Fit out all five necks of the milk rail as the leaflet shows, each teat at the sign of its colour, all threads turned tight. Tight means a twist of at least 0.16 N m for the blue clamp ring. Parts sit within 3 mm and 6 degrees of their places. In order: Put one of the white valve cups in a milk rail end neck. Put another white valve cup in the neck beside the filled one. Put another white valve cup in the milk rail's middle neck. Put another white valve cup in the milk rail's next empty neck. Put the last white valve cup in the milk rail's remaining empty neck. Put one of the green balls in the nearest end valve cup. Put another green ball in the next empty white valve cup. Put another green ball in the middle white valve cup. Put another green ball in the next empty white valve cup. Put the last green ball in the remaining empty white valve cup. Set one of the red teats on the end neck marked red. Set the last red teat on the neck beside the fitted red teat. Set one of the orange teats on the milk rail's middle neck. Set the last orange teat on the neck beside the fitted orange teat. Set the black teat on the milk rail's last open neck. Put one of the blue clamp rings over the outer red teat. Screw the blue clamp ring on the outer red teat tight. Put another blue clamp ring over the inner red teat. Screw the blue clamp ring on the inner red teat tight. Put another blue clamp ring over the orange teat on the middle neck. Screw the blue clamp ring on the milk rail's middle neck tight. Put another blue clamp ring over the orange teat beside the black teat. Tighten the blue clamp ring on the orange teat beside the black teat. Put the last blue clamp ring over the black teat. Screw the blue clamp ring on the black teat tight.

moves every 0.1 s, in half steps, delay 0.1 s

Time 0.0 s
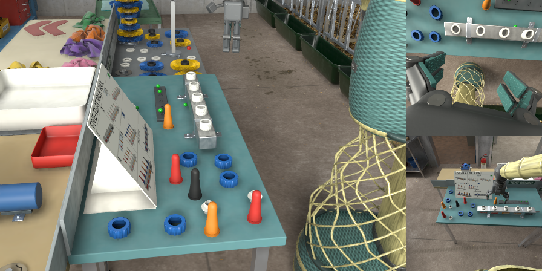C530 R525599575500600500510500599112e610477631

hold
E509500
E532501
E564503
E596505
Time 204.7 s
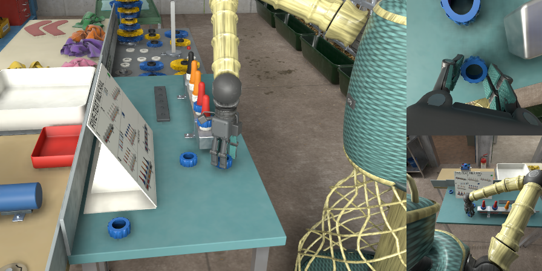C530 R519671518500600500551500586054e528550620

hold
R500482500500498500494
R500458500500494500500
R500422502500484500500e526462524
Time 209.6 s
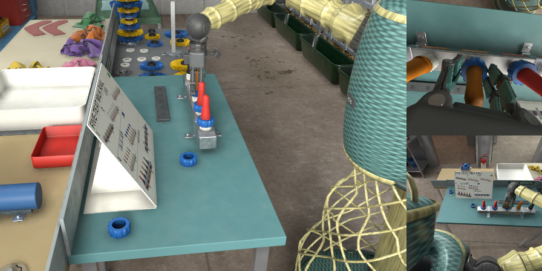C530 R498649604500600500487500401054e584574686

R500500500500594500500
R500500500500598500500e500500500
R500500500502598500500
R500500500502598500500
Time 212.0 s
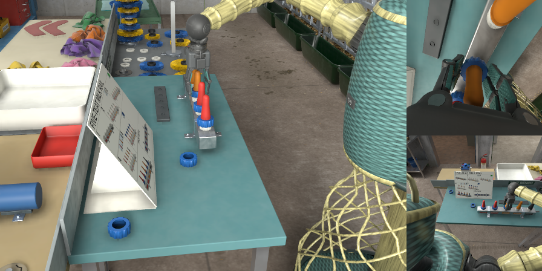C530 R498650604500600500600500507053e584571686

R502498498500554500500e500502500
R500498498500512500500
R500500500500462500500
R500500500500422500500
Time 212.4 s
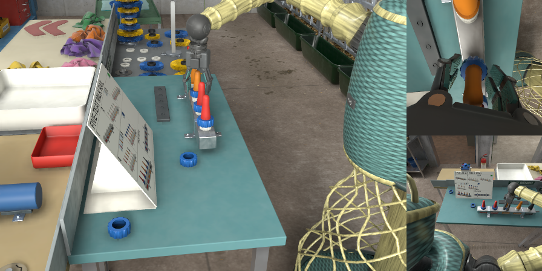C530 R498650604500600500599500486064e584571686

R500500498500404500500e500508502
R500498498500402500500
R500500500500402500500
R500500498500402500500e500502500
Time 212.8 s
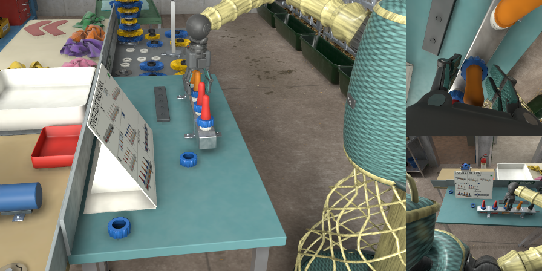C530 R498650604500600500587500549064e584571686

R502500498500402500500
R502498500500400500500e502504502
R500498500500402500500
R500500498500402500500e498506500
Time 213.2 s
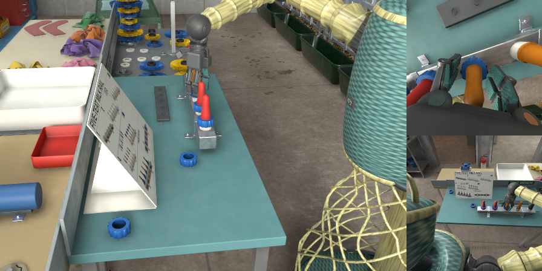C530 R498650604500600500529500596064e584572686

R500498498500402500500
R500500498500402500500
R500500498500402500500e498506500
R500498498500400500500
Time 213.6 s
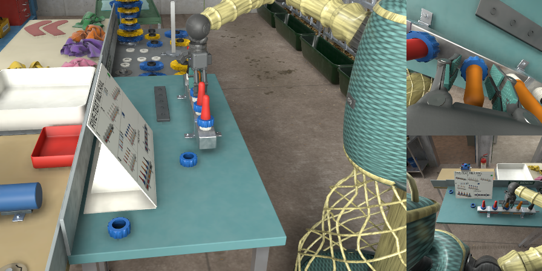C530 R498650604500600500456500590064e584573686

R502500500500402500500
R502498500500402500500e500504500
R502498498500402500500
R500500498500402502500
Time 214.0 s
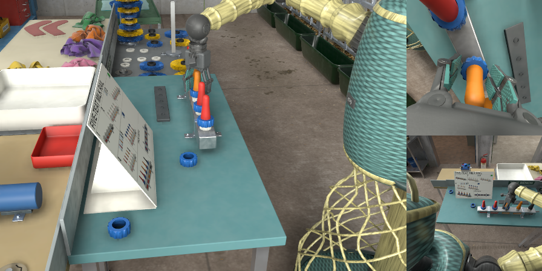C530 R498650604501600500406501534064e584573686

R500500500500402502500e500506500
R500500500500400500500
R500500500500402500500
R500498498500402500500e500502500
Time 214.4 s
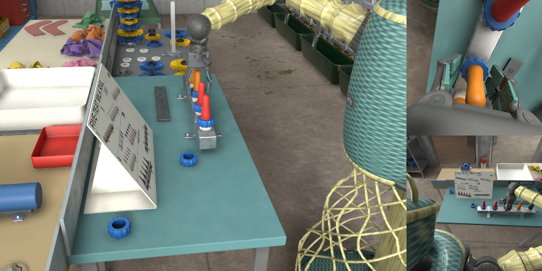C530 R498650604500600500408500460064e584573686

R502498498500400500500
R500498498500402500500e500508502
R500498498500402500500
R500500500500410500486
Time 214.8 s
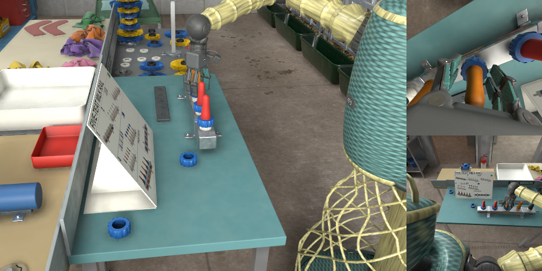C530 R498650604500600500461500408064e584575686

R500500500500446500500
R500500498500488500500
R500500500500538500500
R500500500500578500500e500504500
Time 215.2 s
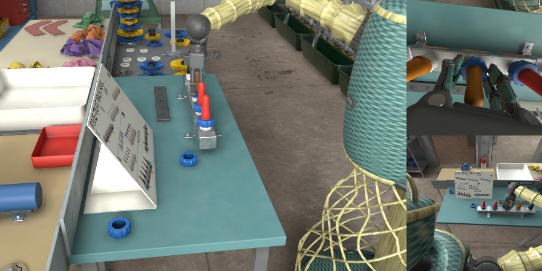C530 R498650604500600500488500401053e584574686

R500500500500596500495
R500500500500598500500
R500500500502600500500e500496500
R500500500502600500500
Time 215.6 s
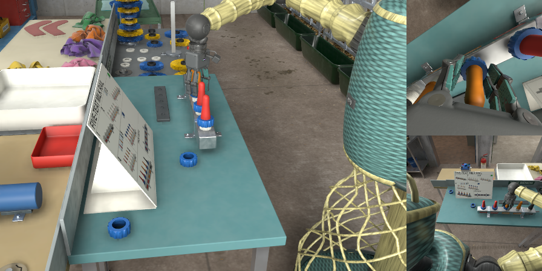C530 R498650604500600500425500433053e584574686

R500500500500598500500e500500500
R502500500500598500500
R502500500502600500500e498498498
R502500500502600500500
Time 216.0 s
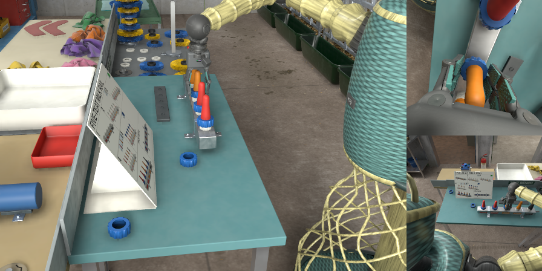C530 R498650604500600500400500503053e584573686

R502500500500598500500e500502500
R502500500500598500500
R502500500500598500500
R502500500500598498500e498500498
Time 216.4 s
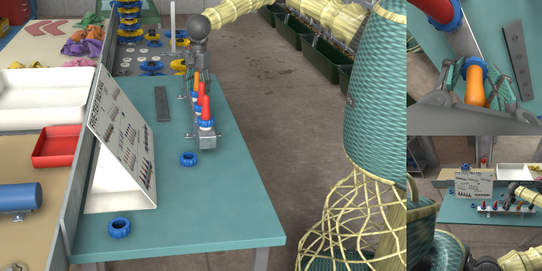C530 R498650604500600500437500578053e584573686

R502500500500598498500
R502500500500598500500
R502500500500600500500e498496496
R502500500500600498500
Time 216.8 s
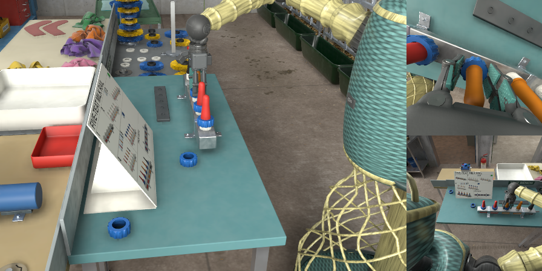C530 R498650604499600500498500600053e584572686

R502500500500598498500e498500498
R502500498500598500500
R502500498500598500500e500498500
R502500498500600500500
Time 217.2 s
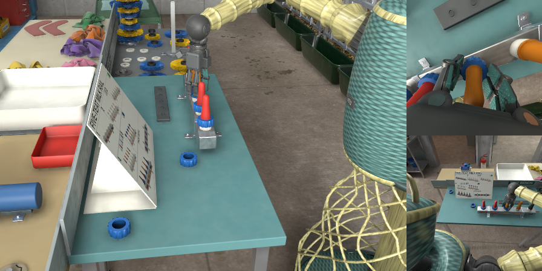C530 R498650604500600500567500574053e584571686

R502500498500600500500e500500500
R502500498500598500500
R502500498500598500500e500500500
R502500498500590500500
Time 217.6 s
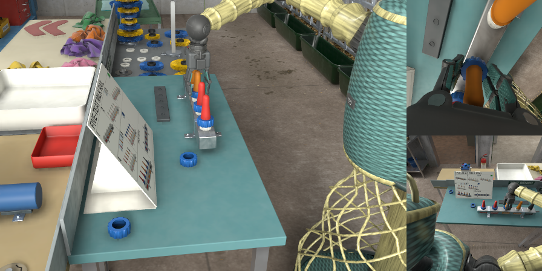C530 R498650604500600500600500507053e584571686

R502500498500554500500
R502500498500518500500
hold
hold
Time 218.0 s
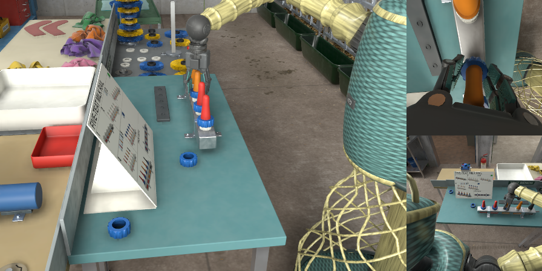C530 R498650604500600500596500473053e584570686

R502500498500500500510
R502500498500492500500
R502500498500458500500
R500498500500422500500e500508502
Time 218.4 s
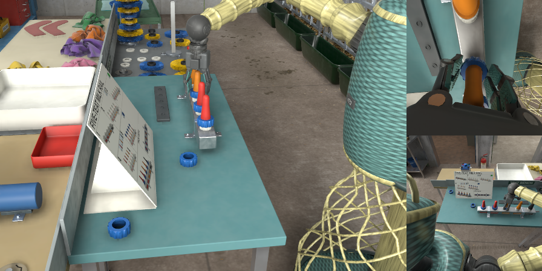C530 R498651604500600500598500479063e584570686

R500498500500404500500
R500500500500400500500
R500500498500400500500e500502500
R500498498500402500500
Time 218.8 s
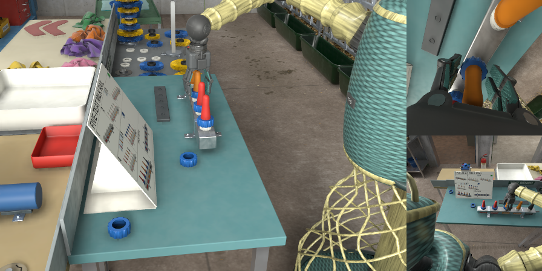C530 R498650604500600500587500549063e584571686

R500500498500402500500e498508500
R500500498500402500500
R500500500500402500500
R500498498500402500500e500502500
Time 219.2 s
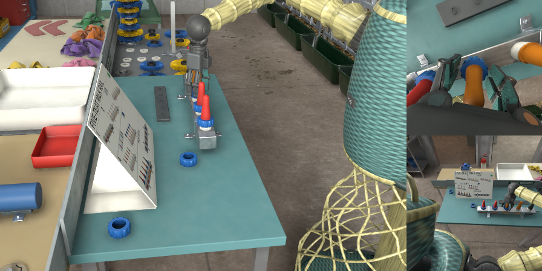C530 R498651604500600500529500596063e584572686

R500498498500402500500
R500498500500402500500e500504500
R500498498500402500500
R502500498500402500500e500508502
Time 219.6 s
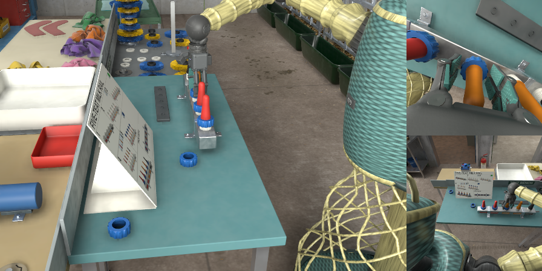C530 R498650604500600500456500590063e584572686

R502498498500400500500
R500500500500402500500
R500500500500402502500e500506500
R502500498500402500500
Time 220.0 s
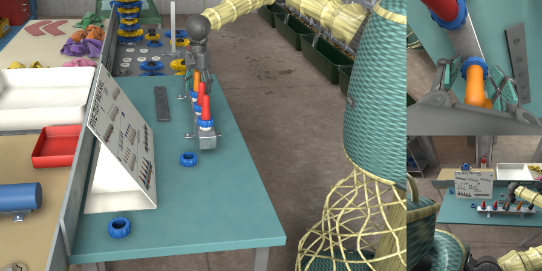C530 R498650604500600500406500534063e584574686

R502500500500402500500
R500498498500400500500e500500500
R500498498500400500500
R500500500500402500500e500504500
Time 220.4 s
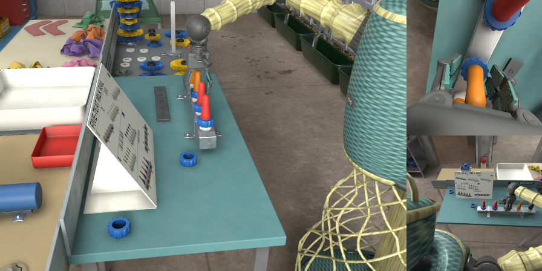C530 R498650604500600500408500460063e584574686

R500498500500402500500
R500500498500402500500e500506502
R500498498500402500500
R500500498500410500486
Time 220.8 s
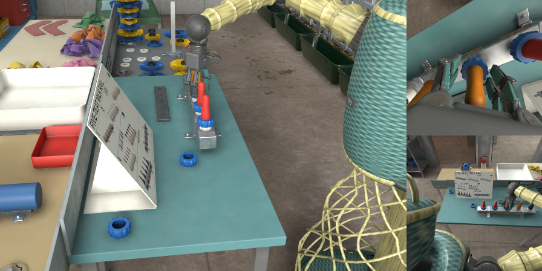C530 R498650604500600500461500408063e584574686

R500500498498444500500
R502500500500488500500
R502500500500538500500e502506502
R500500500500578500500
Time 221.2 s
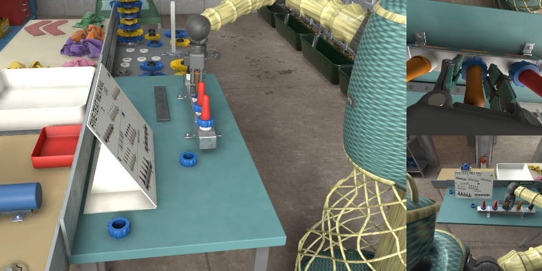C530 R498650604500600500488500401054e584574686

R500500498500596500494
R500500498500600500500e502498502
R502500500500598500500
R502500500500600500500e502502502
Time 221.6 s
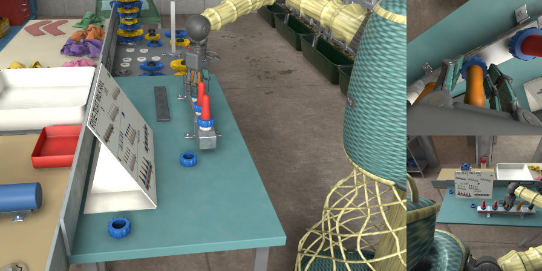C530 R498651604500600500426500433054e584574686

R502500500500598500500
R502500500500598500500e500502500
R502500500502598500500
R502500500502598500500
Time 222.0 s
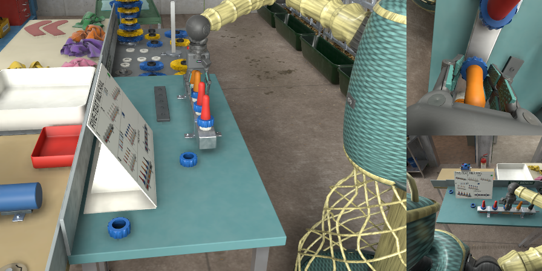C530 R498651604500600500400500503054e584574686

R502500500500598500500e500498498
R502500500500598500500
R502500500500600500500e498502498
R502500500500600500500
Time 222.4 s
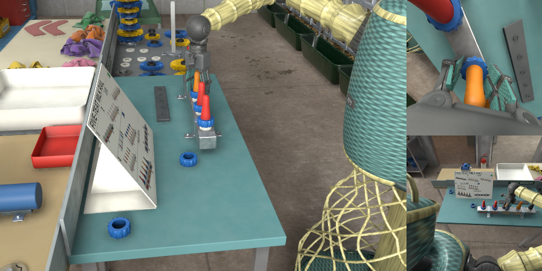C530 R498651604500600500429500571054e584573686

R502500500500598500500
R502500500502598498500e498496498
R502500498500600498500
R502500498500600500500e500500500
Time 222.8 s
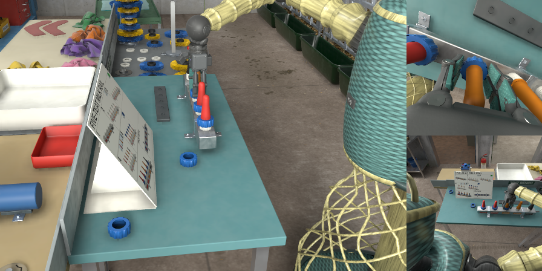C530 R498651604500600500498500600054e584572686

R502500498500598500500
R502500500500598500500e500500500
R502500500500598500500
R502500500500598500500
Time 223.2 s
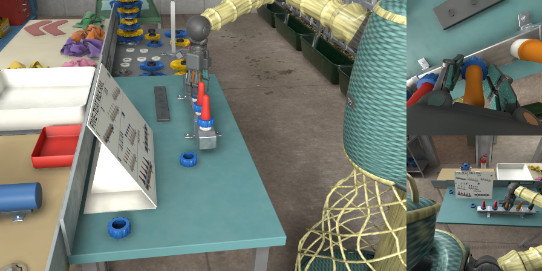C530 R498651604500600500567500574054e584572686

R502500498500598500500e498500498
R502500498500598500500
R502500498500598500500
R502500498500590500510e500500500
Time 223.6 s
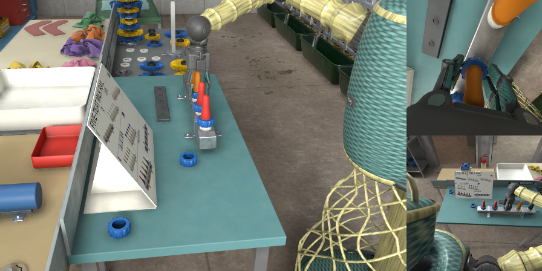C530 R498651604500600500600500508054e584571686

R502500498500556500500
R500500500500512500500
R500498500500462500500
R500498498500422500500e500502500
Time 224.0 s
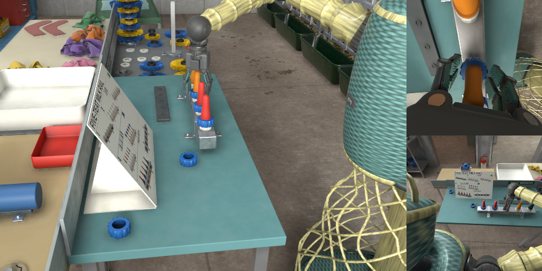C530 R498651604500600500598500480064e584571686

R500498498500404500500
R500500500500402500500e500504500
R500500500500402500500
R502500498500400500500e500508502
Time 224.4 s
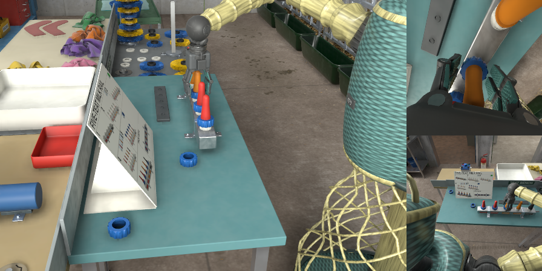C530 R498651604500600500587500549064e584572686

R502498498500400500500
R500500498500402500500
R498498498500402500500e498500498
R500498498500402500500
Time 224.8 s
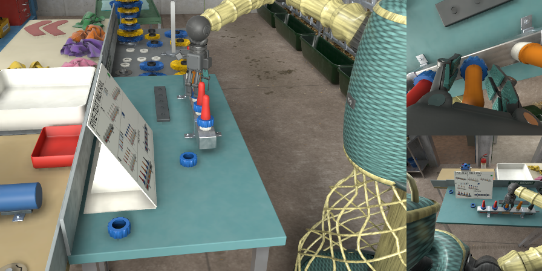C530 R498651604500600500529500596064e584572686

R502498500500402500500e500504500
R502498500500402500500
R500500498500402500500e500506502
R500500498500402500500
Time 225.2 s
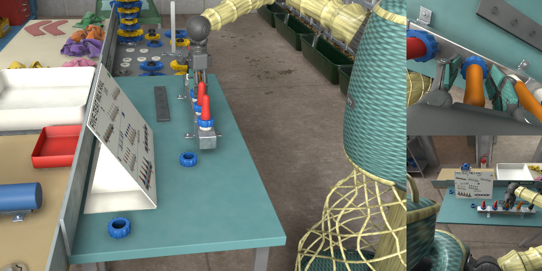C530 R498651604500600500447500585064e584573686

R500500500500400500500
R500500500500400500500e500502500
R500498498500402500500
R500500498500402500500e500508502
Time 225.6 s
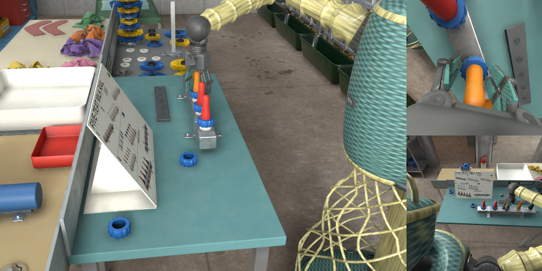C530 R498651604500600500403500525064e584573686

R502500498500400500500
R502500500500400500500
R500498500500400502500e502506502
R500498498500402500500
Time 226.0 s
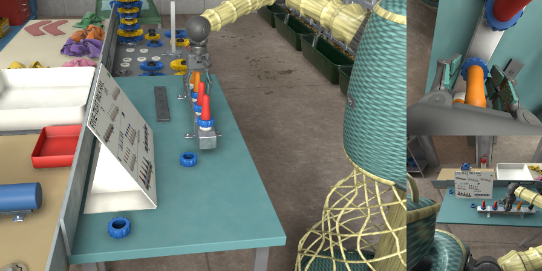C530 R498651604500600500409500460064e584574686

R500500498500402500500
R500500498500402500500e502502502
R502498500500402500500
R502498500500410500500
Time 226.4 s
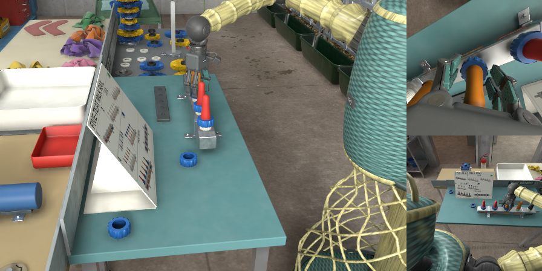C530 R498651604500600500461500408064e584574686

R500498498500444500500
hold
R500500498500498500500
hold
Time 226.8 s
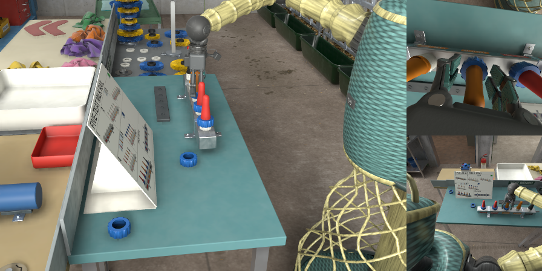C530 R498651604500600500495500400064e584574686

R500498500500500500485
Re502510504
R500498498500506500500
R502502500500542500500
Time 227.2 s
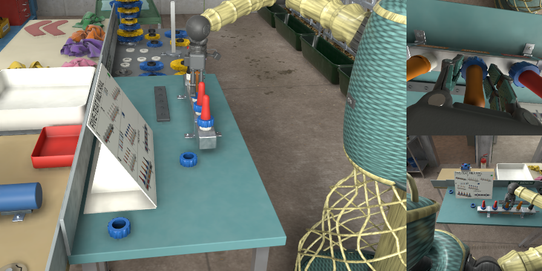C530 R498651604500600500488500401054e584575687

R502502500500578500500
R502502498500594500494
R502502498500598500500e500502500
R502502500500598500500
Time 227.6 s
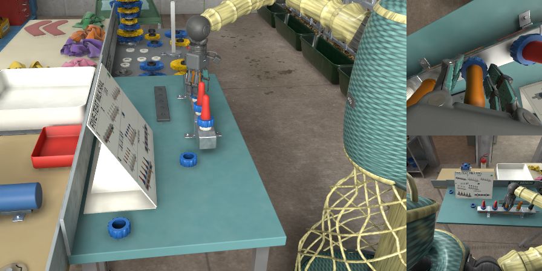C530 R498651604500600500433500426054e584574686

R502502500500600500500
R502502500500600500500e500502500
R502502500500598500500
R502502500500598500500
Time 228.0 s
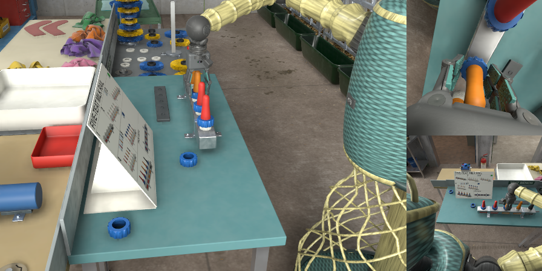C530 R498651604500600500400500492054e584574686

R502502500500600500500e500502500
R502502500500600500500
R502502500500600500500
R502502500500598500500e498496496
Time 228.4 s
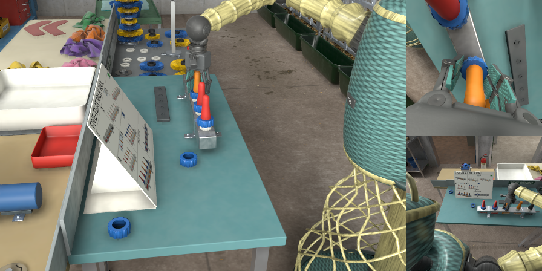C530 R498651604500600500423500564054e584573686

R502502500500598500500
R502502500500598500500e500504500
R502502500500598500500
R502502500500600498500
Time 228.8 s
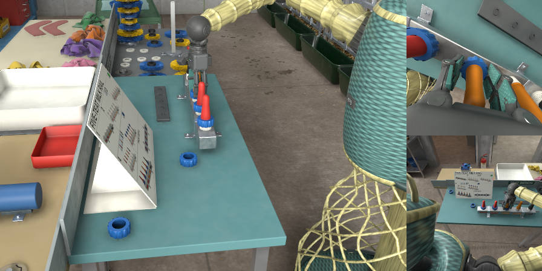C530 R498651604499600500488500599054e584573686

R502502498500598498500e498496498
R502502498500598500500
R502502500500598500500e500502500
R502502500500600498500
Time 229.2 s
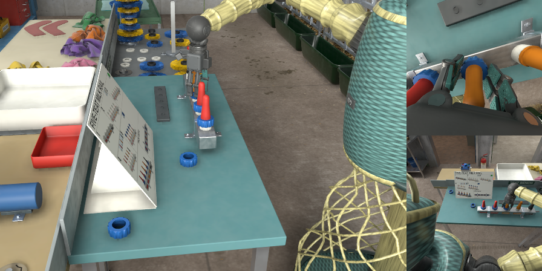C530 R498651604500600500559500581054e584572686

R502502500500600500500e500500500
R502502498500600500500
R502502498500598498500e498498498
R502502498500598500500
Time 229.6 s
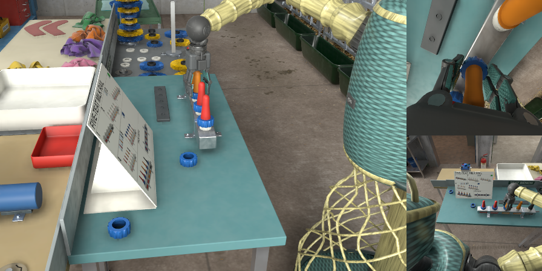C530 R498651604500600500598500519055e584571686

R502502500500592500500e500502500
R502500500500558500500
hold
hold
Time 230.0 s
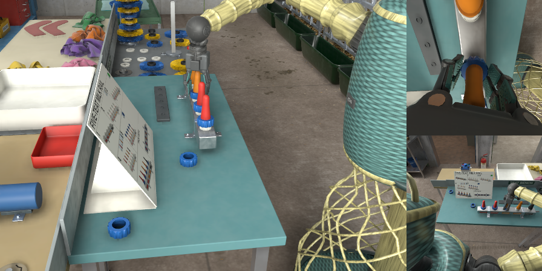C530 R498652604500600500597500476054e583571686

hold
R502500500500504498523
hold
R502500500500502500500
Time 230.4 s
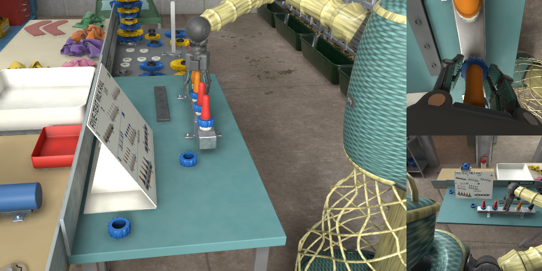C530 R498652604500600500597500474070e583571686

R500496500
R500480498
R500460498500498500500
R500430498500492500500
